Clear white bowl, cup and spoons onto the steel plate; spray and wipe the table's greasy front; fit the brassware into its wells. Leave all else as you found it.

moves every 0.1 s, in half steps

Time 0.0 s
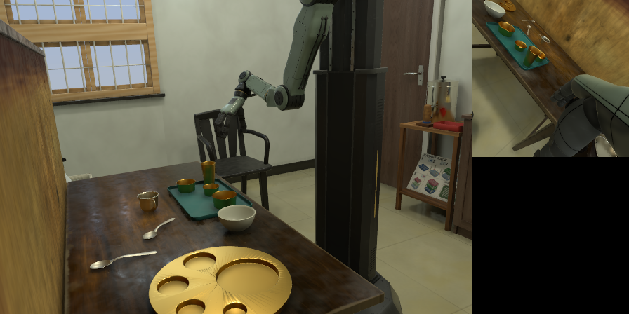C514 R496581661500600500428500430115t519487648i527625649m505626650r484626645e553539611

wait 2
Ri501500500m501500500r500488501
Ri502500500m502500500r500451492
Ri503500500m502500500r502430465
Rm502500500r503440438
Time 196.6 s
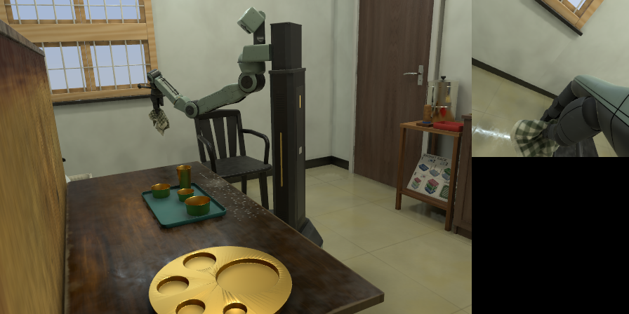C514 R367574841500600500486500599000t516545649i529558649m509564650r486552568e437567781

B485499520
R499502504 B493500510
hold
hold
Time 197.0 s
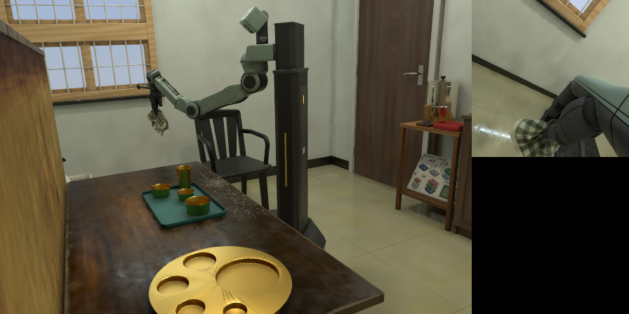C514 R366575836500600500483500599000t516545649i529558649m509564650r486552568e439567776

hold
hold
hold
hold
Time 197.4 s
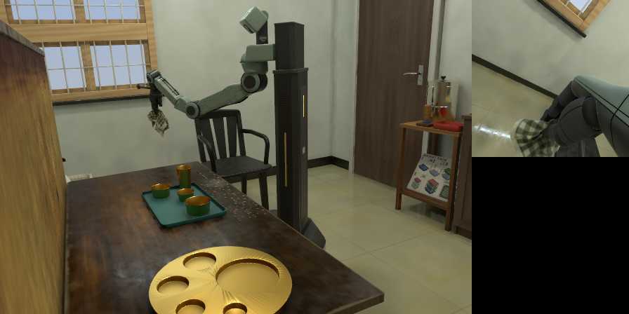C514 R366575836500600500483500599000t516545649i529558649m509564650r486552568e439567776

hold
hold
E508500
E532500
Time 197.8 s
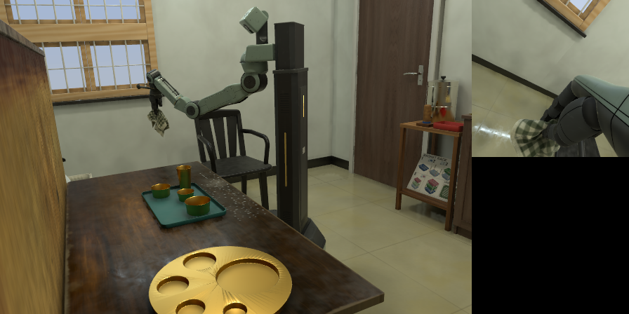C514 R366575836500600500483500599000t516545649i529558649m509564650r486552568e439567776

E563500
E589500
E598500
E584500
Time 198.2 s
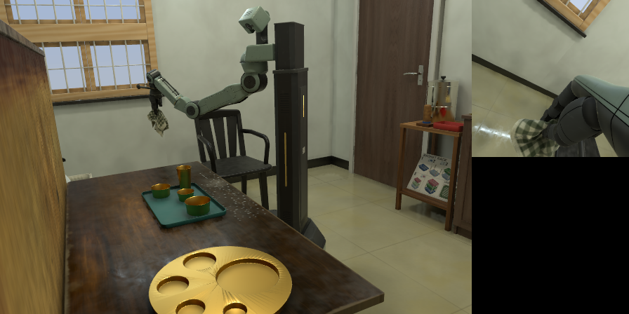C514 R366575836500600500483500599000t516545649i529558649m509564650r486552568e439567776

E554500
hold
hold
hold
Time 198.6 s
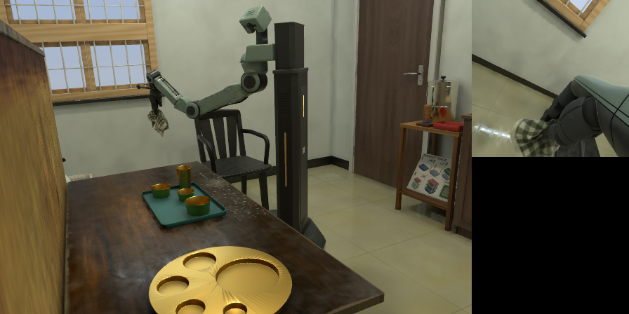C514 R366575836500600500483500599000t516545649i529558649m509564650r486552568e439567776

hold
hold
hold
hold
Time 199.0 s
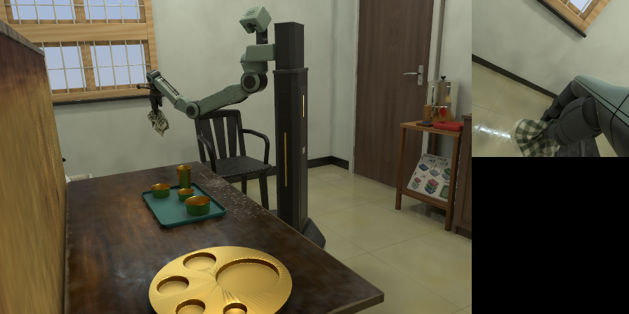C514 R366575836500600500483500599000t516545649i529558649m509564650r486552568e439567776

hold
hold
hold
hold
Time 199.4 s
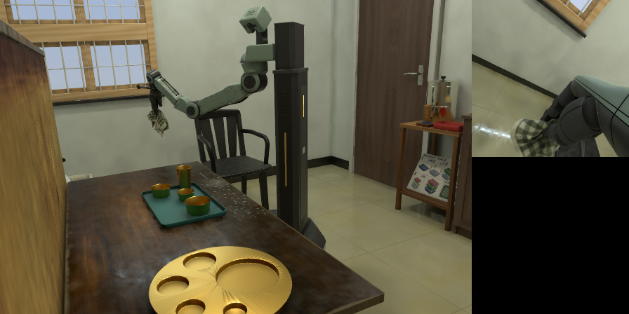C514 R366575836500600500483500599000t516545649i529558649m509564650r486552568e439567776

hold
hold
R497500486500496500500
R493502466501490501500
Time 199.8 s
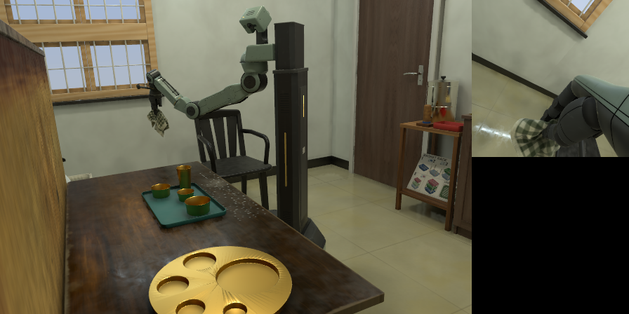C514 R366575834500600500481500598000t516545649i529558649m509564650r486552568e439567776

R487502441501484501500
R482502423501480501500
R481504409501476501500
R479506399501472501500
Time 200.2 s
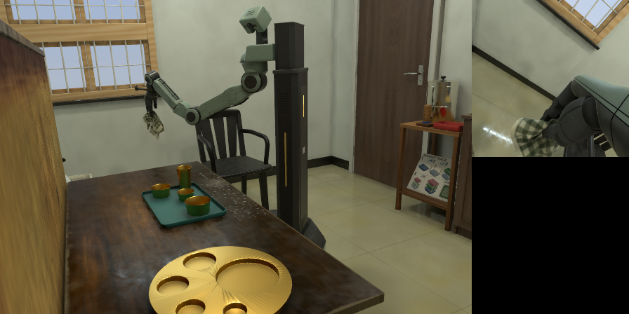C514 R362576816498600502465498594000t516545649i529558650m509564650r486552568e439574767

R479506396501470501500
R482506393500470503500
R483506394500470503500
R486506394500470503500
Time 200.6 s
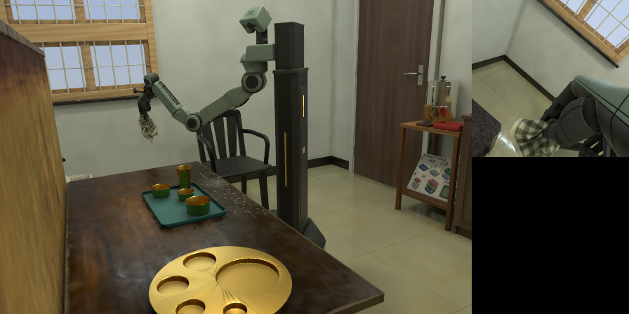C514 R358577792495600502444495583000t516545649i529558650m509564650r486552568e440582756

R489506394500472503500
R492504394500470503500
R498504394500470503500
R503506394500470503500
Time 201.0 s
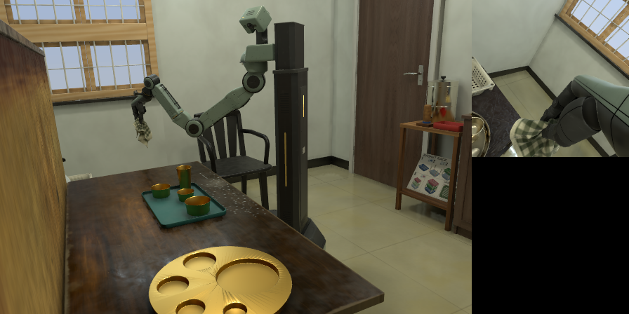C514 R357578768492600502427493568000t517545649i529558650m509563650r486552568e441588745

R506506394500470503500
R510506395500470503500
R513506395500468503500
R518506396500468503500
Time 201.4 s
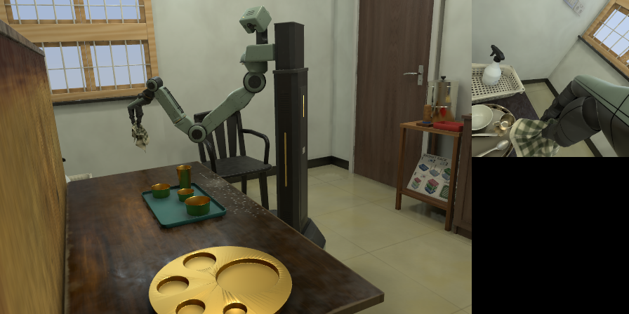C514 R359579744489599501413490549000t517545649i529558650m509563650r486552568e445593735

R522506397500468503500
R526506399499468501500
R529506398499468501500
R533506400500468503500
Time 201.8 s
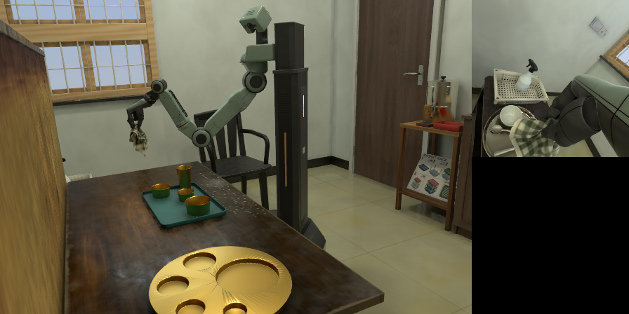C514 R365581721487599499404487526000t517545649i529559650m509563650r486552568e450598726

R538506401499468504500
R542506402497466503500
R545506405499466501500
R549506406500466503500
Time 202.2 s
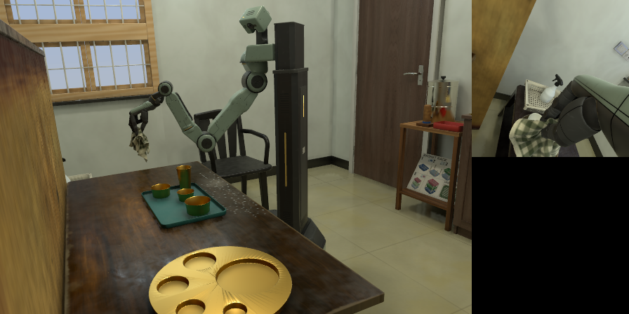C514 R375582699485599496401485501000t518545649i530559650m509563650r486552568e456603718

R552508409497466503500
R555508409497466503500
R559506413497466503500
R562506416497464503500
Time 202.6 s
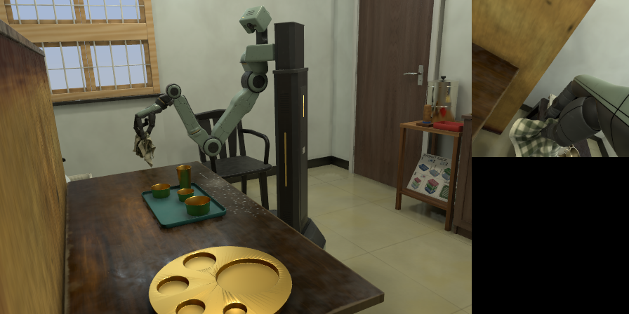C514 R387584679483598491405481475000t518545649i530559650m509563650r486552568e463607712

R565506418499464501500
R568506421499464501500
R574508424497464503500
R577508427497464503500
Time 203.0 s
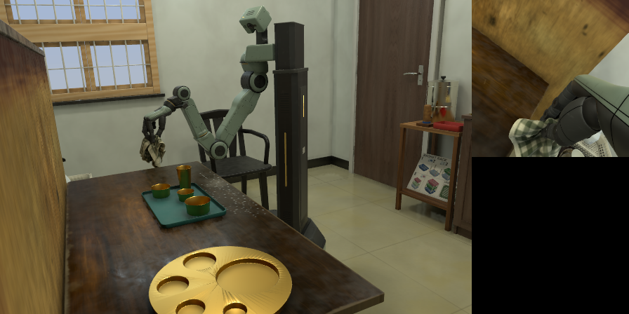C514 R403585661483598486416478451000t518545649i530559650m509562650r486552568e471611708

R580506432497462503500
R581506436497462503500
R584508439497462503500
R586508440496462502500
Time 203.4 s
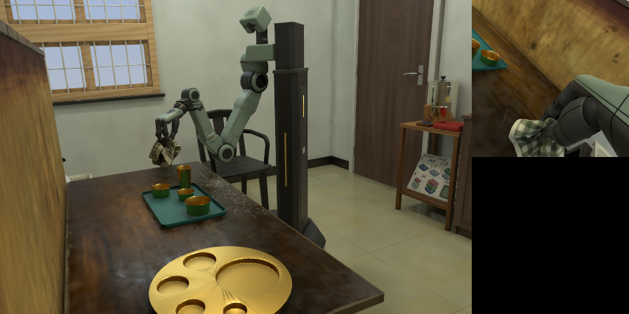C514 R422587647485597480434475429000t518545649i530559650m509562650r486552568e478615705

R587508447497462500500
R589506454496462502500
R588506459496462502500
R591508461496462502500
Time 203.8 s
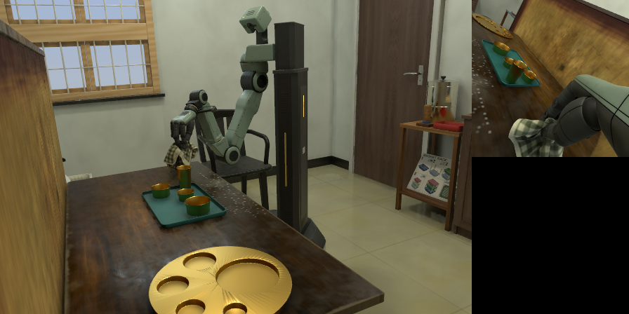C514 R442588636489596474458472414000t519545649i530559650m508562649r486552568e486618704

R591508464496462502500
R591506467497464500500
R581506472499466501500
R568506476499470501500
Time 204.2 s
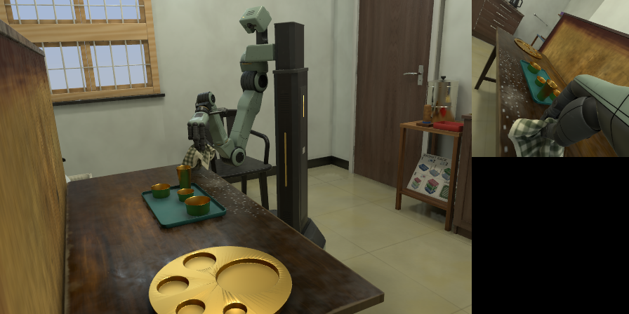C514 R462590629494596471483470406000t519545649i530560650m508562649r486552568e492620703

R550504484497478500500
R534502490497486500500
R515500495499492499500
hold
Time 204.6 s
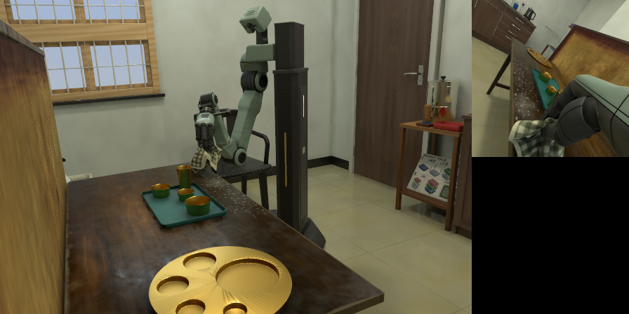C514 R468590627497595469492469405000t519545649i530560650m508561649r486552568e495621703

hold
hold
R500500500
hold
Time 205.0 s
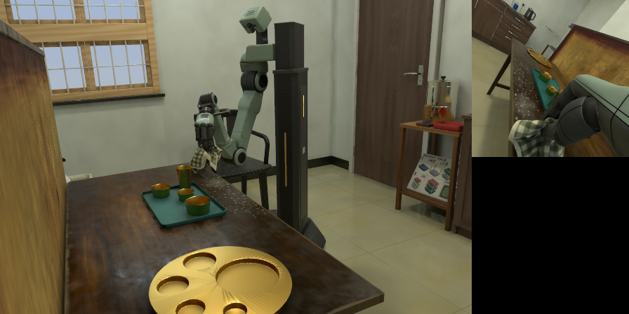C514 R468590627497595469492469405000t519545649i530560650m508561649r486552568e494621703

hold
hold
hold
hold
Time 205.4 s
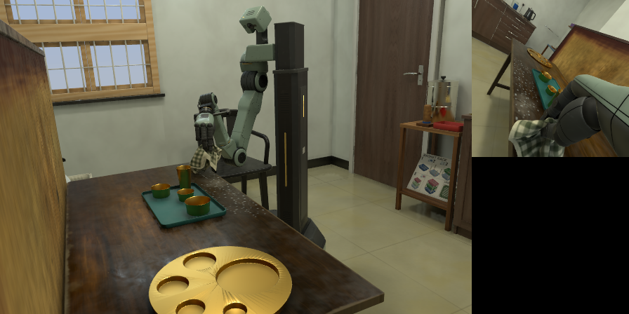C514 R468590627497595469492469405000t519545649i530560650m508561649r486552568e494621703

hold
hold
R501514493
R502530486
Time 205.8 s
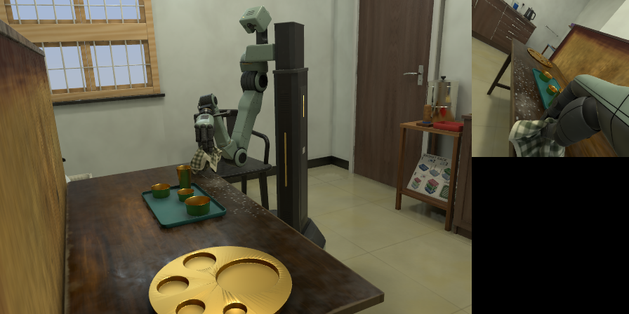C514 R468593626497595470492469405000t519545649i530560650m508561649r486552568e495622704

R505544477
R505556472
R505562469
R506560467
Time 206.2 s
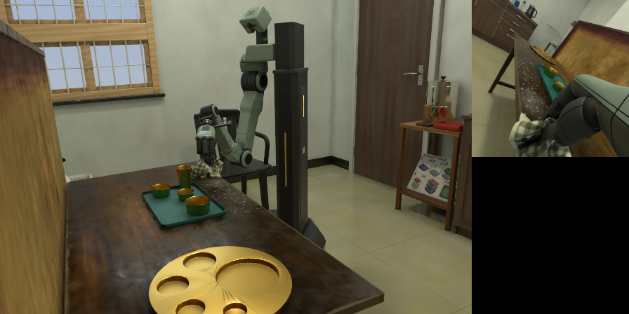C514 R469605620498595470492470405000t519545649i530560650m508561649r486552568e502625708

R510552466
R517544458
R526526442
R536510427
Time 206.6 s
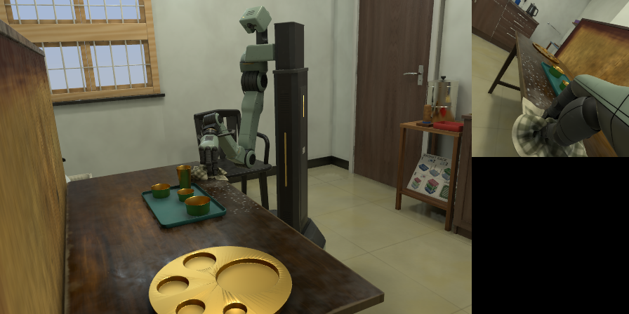C514 R474612609497595470492470405000t519545649i530560650m508562649r486552568e507626709

R539506417
R541506409
R542506408
R542506411
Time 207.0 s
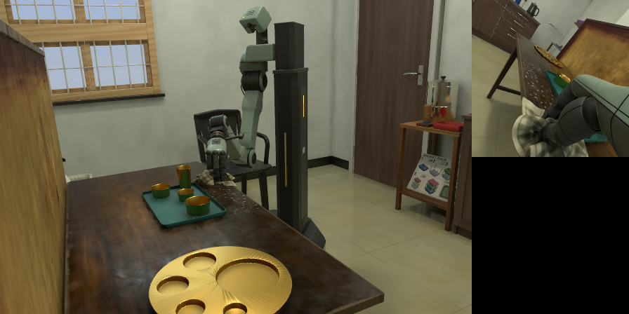C514 R483612589497595470492470405000t519545649i530560650m508562649r486552568e508622698

R542506411
R542506408
R542506408
R542506411
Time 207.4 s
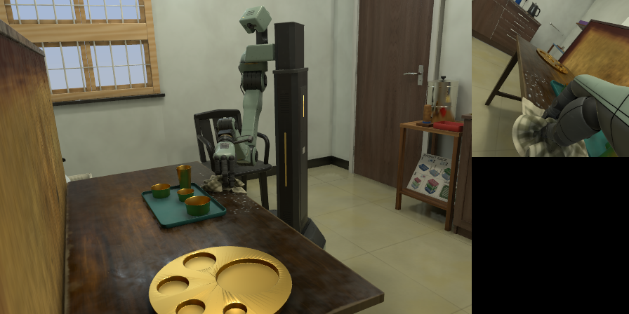C514 R492612569497595470492470405000t519545649i530560650m508562649r486552568e510617685

R542506411
R542506411
R542506411
R542506408
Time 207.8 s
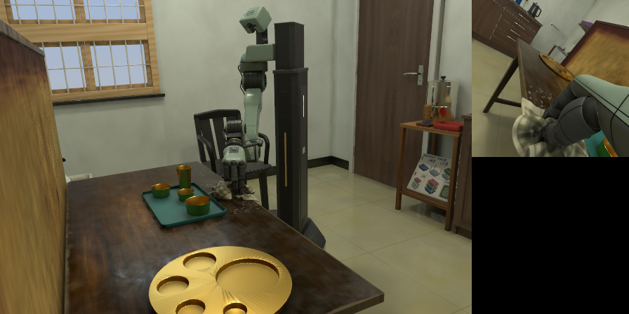C514 R501612550497595470492470405000t519545649i530560650m508562649r486552568e513608672

R542506408
R542506411
R541506412
R537506417
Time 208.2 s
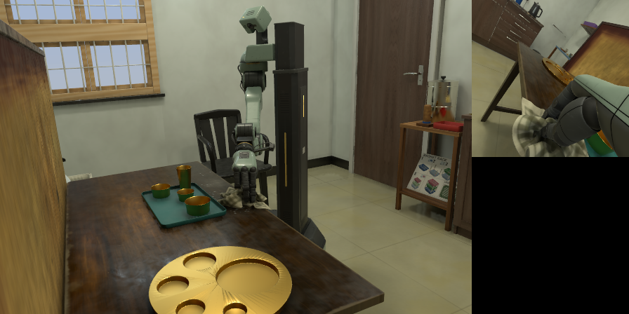C514 R510612530497595470492470405000t519545649i530560650m508562649r486552568e516596659

R519506430
R498506446
R471506470
R452506493
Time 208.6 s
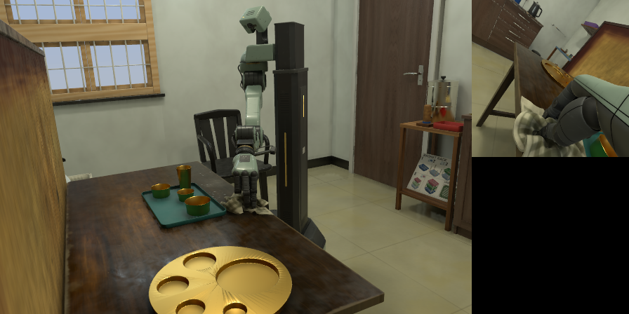C514 R508612520497595470492470405000t519545649i530560650m508562649r486552568e516585650

R450506530
R454506564
R459506582
R456506588
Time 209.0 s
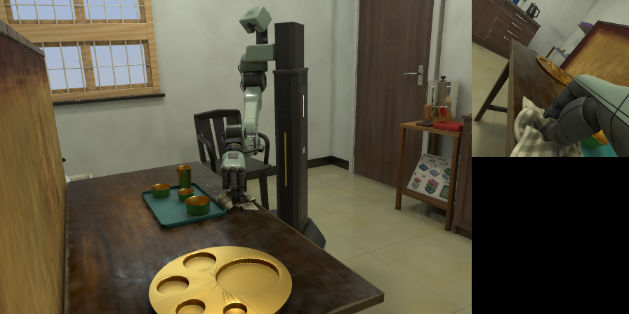C514 R498612534497595468492468406000t519545649i530560650m508562649r486552568e512596659

R455506589
R455506589
R455506589
R455506589
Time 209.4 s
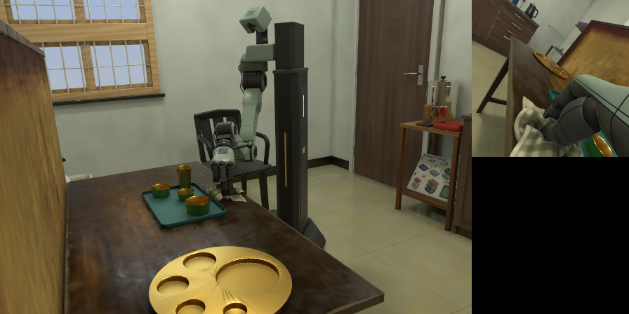C514 R489612554497595468492468406000t519545649i530560650m508562649r486552568e508608672

R454506591
R454506591
R454506591
R455506589
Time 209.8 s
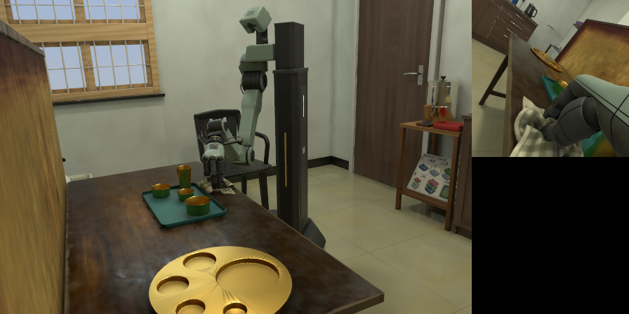C514 R479612573497595468492468406000t519545649i530560650m508562649r486552568e505616685

R455506589
R457506591
R457506591
R457504591
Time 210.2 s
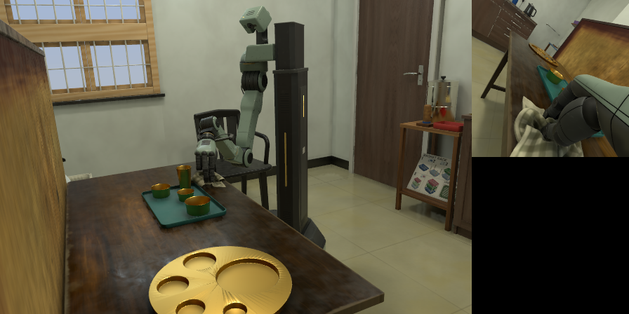C514 R470612593497595468492468406000t519545649i530560650m508562649r486552568e503621697

R458506589
R462506585
R483504571
R508504554
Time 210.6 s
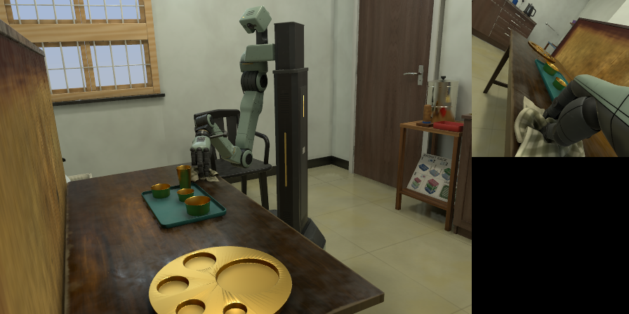C514 R464612610497595468492468406000t519545649i530560650m508562649r486552568e503624707

R528504526
R542504498
R544504462
R541506432
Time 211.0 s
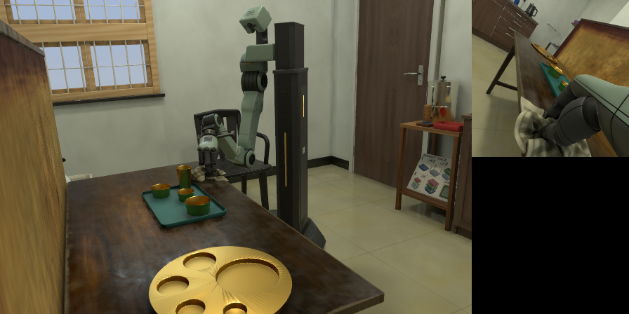C514 R473612606497595469492469405000t519545649i530560650m508561649r486552568e506625707

R541504415
R542504411
R541506409
R541504409
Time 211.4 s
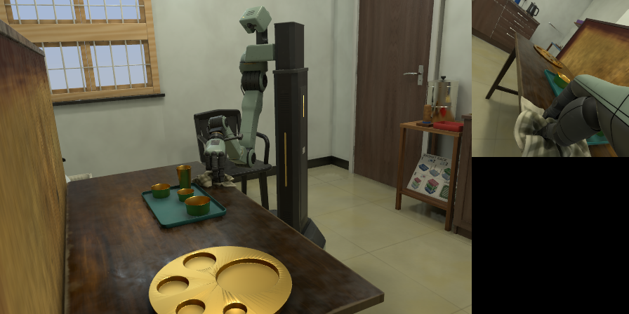C514 R482612587497595470492470405000t519545649i530560650m508561649r486552568e507622696

R543504409
R543504409
R542504411
R541504409
